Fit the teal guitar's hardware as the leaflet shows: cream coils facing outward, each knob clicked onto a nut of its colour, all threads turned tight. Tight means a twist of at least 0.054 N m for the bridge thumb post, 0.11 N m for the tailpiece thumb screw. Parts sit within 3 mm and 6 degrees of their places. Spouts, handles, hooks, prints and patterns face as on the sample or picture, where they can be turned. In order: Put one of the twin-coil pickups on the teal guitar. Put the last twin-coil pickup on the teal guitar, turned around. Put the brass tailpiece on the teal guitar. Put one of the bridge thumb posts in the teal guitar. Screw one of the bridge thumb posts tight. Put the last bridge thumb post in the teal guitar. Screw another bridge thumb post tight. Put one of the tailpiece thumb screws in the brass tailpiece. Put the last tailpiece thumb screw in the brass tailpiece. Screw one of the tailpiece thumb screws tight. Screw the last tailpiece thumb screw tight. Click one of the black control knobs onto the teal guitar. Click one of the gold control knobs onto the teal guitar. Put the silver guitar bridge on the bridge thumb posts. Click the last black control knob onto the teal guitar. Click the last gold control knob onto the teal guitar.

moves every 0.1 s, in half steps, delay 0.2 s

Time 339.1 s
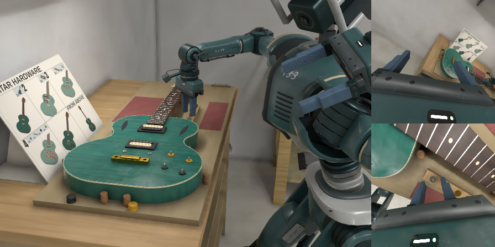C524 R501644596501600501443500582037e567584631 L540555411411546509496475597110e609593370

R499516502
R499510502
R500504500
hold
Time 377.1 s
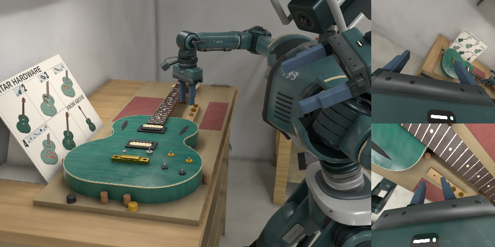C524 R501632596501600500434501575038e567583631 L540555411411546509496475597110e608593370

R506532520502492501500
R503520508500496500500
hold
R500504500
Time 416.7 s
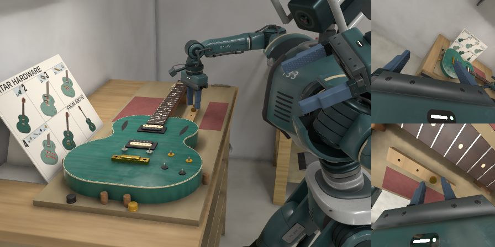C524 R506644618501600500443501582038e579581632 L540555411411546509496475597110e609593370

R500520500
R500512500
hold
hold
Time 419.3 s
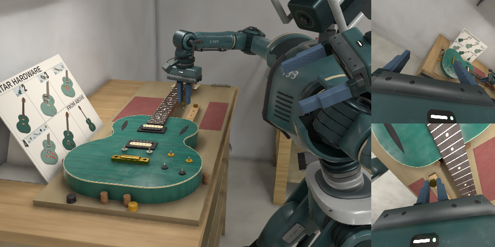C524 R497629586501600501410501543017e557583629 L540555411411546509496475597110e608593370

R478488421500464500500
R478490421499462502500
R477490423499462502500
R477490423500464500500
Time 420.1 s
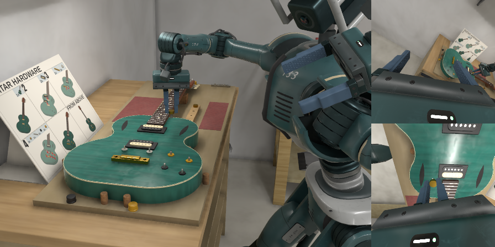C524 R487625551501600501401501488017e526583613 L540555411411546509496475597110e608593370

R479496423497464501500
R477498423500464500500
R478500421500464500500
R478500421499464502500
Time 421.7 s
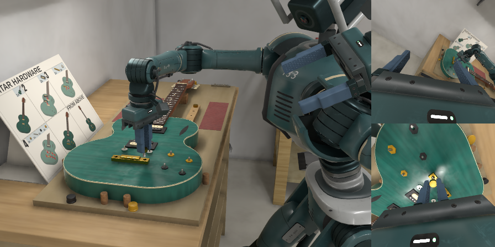C524 R471631498501600501444501417017e500583567 L540555411411546509496475597110e608593370

hold
R502504501
R503510499497500501500
R501514498
R500512500
R500508500
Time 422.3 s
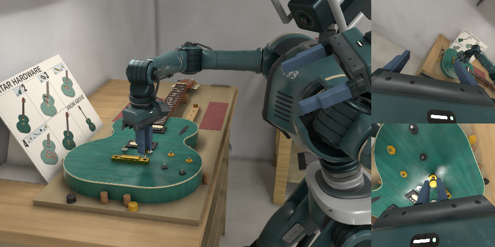C524 R472632498501600500444500417017e500584567 L540555411411546509496475597110e608593370

hold
hold
hold
R500504500
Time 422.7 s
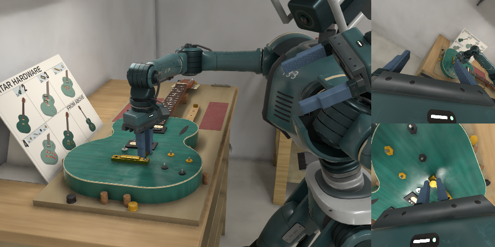C524 R472634498501600499444500417017e500585567 L540555411411546509496475597110e608593370

R502508501
R502510501
R500510500
R500508500
hold
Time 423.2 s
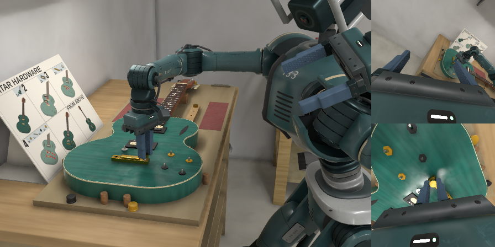C524 R472635498501600499444500417017e501586568 L540555411411546509496475597110e608593370

hold
R500504500500514500500
R500504500500534500500
R500504500501564498500
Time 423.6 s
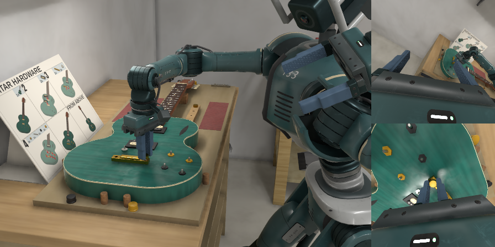C524 R472636498501600499444500417017e501586568 L540555411411546509496475597110e608593370

R500504500501590498500
R500504500500602500500
R500504500500604500500
R502504501500604500500
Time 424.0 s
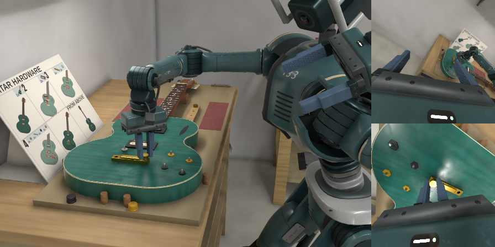C524 R472636498501600500409501459017e500586567 L540555411411546509496475597110e608593370

R502504501500604500500
R502504501500604500500
R502504501500604500500
R502504501499604497500
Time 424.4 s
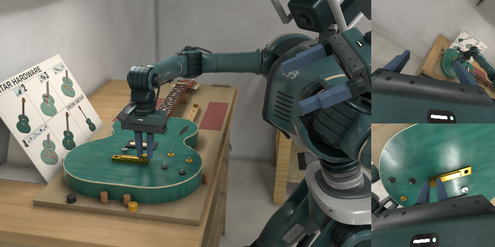C524 R472636498501600500406501535017e501587567 L540555411411546509496475597110e608593370

R502504501499604497500
R502504501501604498500
R503504499501604498500
R503504499501604498500
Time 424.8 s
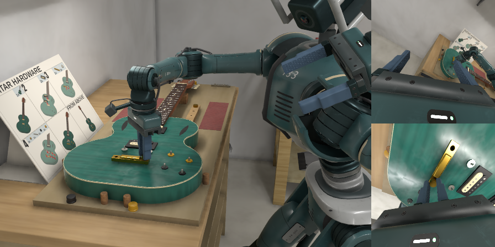C524 R472636498501600499458501591017e501588567 L540555411411546509496475597110e608593370

R503504499501604498500
R503504499498604499500
R503504499498604499500
R503504499499604497500
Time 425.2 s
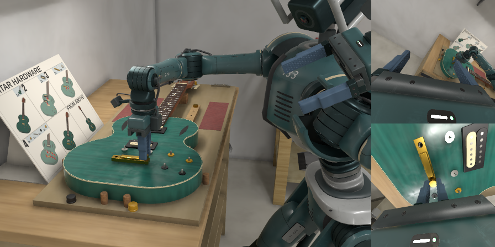C524 R472636498501600500534500594017e501589567 L540555411411546509496475597110e608593370

R503504499499604497500
R503504499501604498500
R503504499500600500500
R503502499500576500500
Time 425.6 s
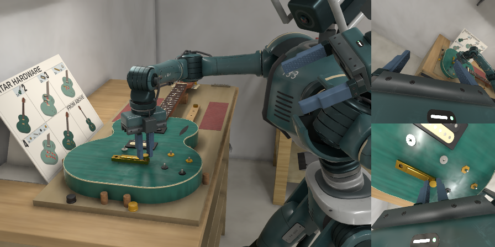C524 R472636498501600499590500543017e501590567 L540555411411546509496475597110e608593370

R501502498499548497500
R501502498498524499500
R501502498500508500500
hold
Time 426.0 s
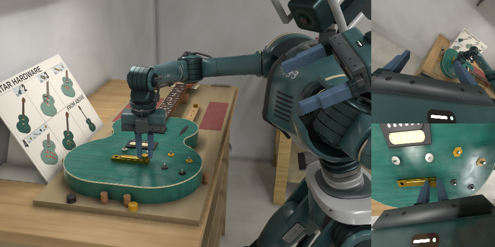C524 R472636498501600499600499495017e501591567 L540555411411546509496475597110e608593370

hold
R501502498500500500510
R501502498500500500507
hold
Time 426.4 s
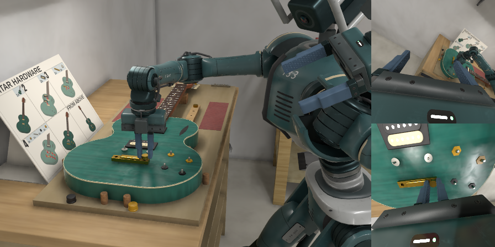C524 R472636498501600500600499494017e501592567 L540555411411546509496475597110e608593370

hold
hold
hold
R500482500
R503466504
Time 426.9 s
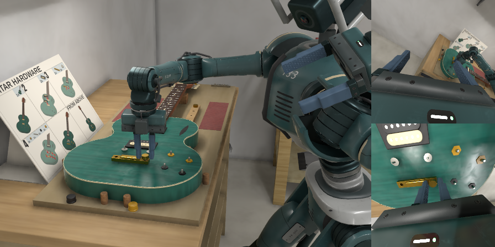C524 R472636498501600500600499494024e501592567 L540555411411546509496475597110e608593370

R507464519500494500500
R511468538500488500514e506480538
R517474566500480500500e514466569
R524482589500472500500e524472589
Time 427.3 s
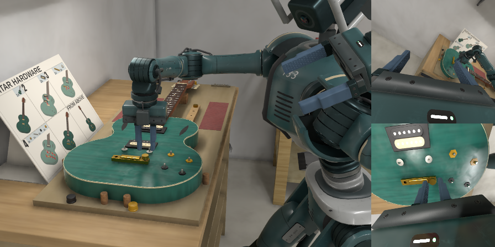C524 R473630501501600500600499497024e501589568 L540555411411546509496475597110e608593370

R528488600500468500500e534488596
R529490602501468498500
R529494602501466498500
R531498603501466498500
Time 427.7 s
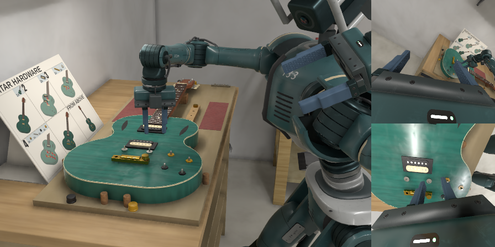C524 R477626517500600499599500515038e506584586 L540555411411546509497475597110e608593370

R530500605501468498500
R528500604500468500500
R529504602500466500500
R529506602501466498500
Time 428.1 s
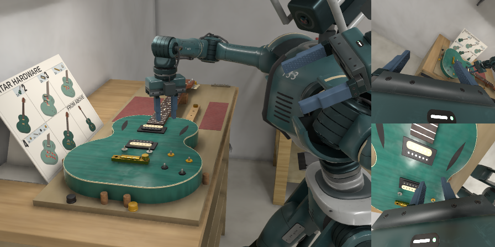C524 R484625540501600500592499539038e518585605 L540555411411546509497475597110e608593370

R528506604501468498500
R528506604500468500500
R529508602500466500500
R529510602502466501500
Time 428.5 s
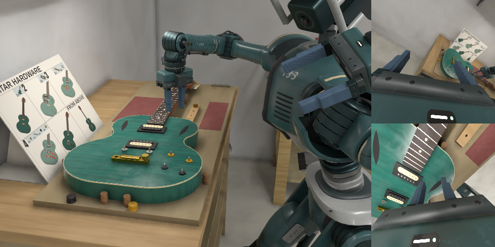C524 R491626566501600499578499563038e536585620 L540555411411546509497475597110e608593370

R529512602502466501500
R529514602500466500500
R526516603500468500500
R526518603503468499500
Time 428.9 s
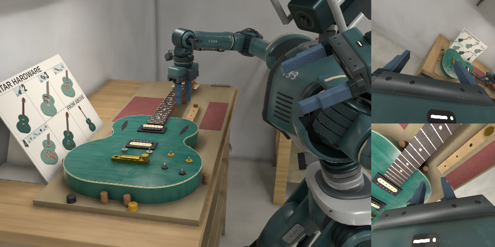C524 R496628586501600500562500579038e556585629 L540555411411546509496475597110e608593370

R527522601503466499500
R528526600500468500500
R528532595500470500500
R525536587502472501500
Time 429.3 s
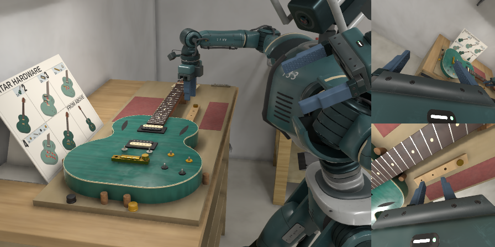C524 R503633611502600500537499593038e573582632 L540555411411546509496475597110e608593370

R517538566502478501500
R511536543500484500500
R506528520
R501516507
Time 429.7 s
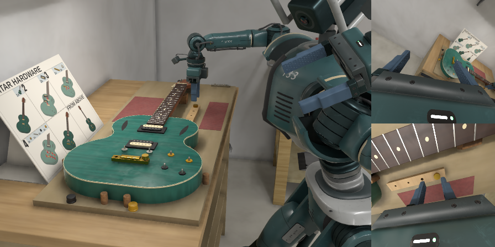C524 R508641628502600500520500598038e582580632 L540555411411546509496475597110e608593370

R499508502
R500504500
hold
hold
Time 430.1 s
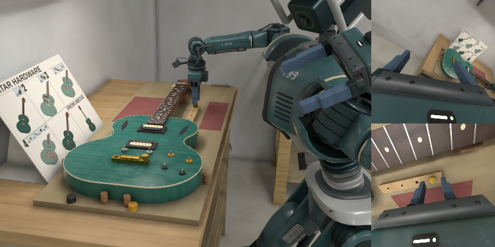C524 R508644630502600500518500598038e582580632 L540555411411546509496475597110e608593370

hold
R498512499
R498522499
R498520499502498501500
R500512500
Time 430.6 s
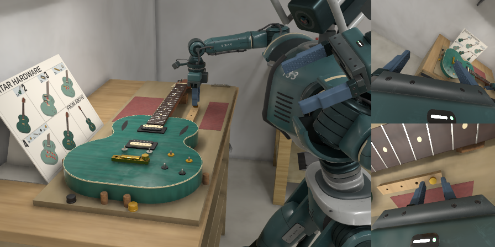C524 R508646630502600500518500598038e582580632 L540555411411546509496475597110e608593370

hold
hold
R500500500500500500462
hold
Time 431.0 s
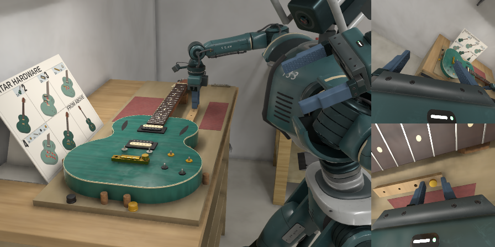C524 R508648630501600501517499599038e582580632 L540555411411546509496475597110e608593370

hold
hold
hold
hold
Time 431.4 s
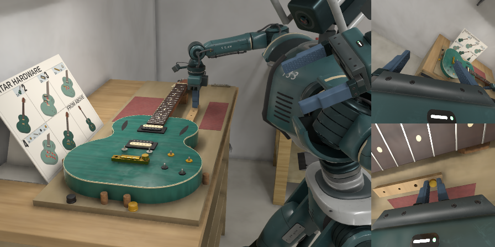C524 R508648630501600501517499599018e582580632 L540555411411546509496475597110e608593370

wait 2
R500482500
R499466497
R493456486499494502500
R488454470497484501500
